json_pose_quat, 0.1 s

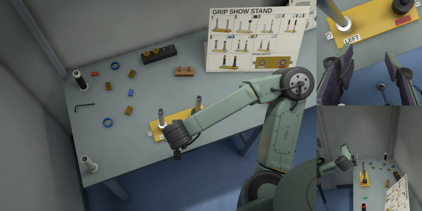R 549 142 956, 37 -14 -92, -35 -94 1, 50. Base. Camera 188 280 1893, 47 -10 -88, -32 -94 -6
{"arm": {"position": [0.549, 0.142, 0.956], "rotation": [0.039, 0.964, -0.174, 0.197], "gripper": 0.050}, "base": [0.000, 0.000, 0.000]}

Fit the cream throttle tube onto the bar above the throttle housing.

{"arm": {"position": [0.531, 0.205, 0.955], "rotation": [0.054, 0.932, -0.322, 0.155]}}
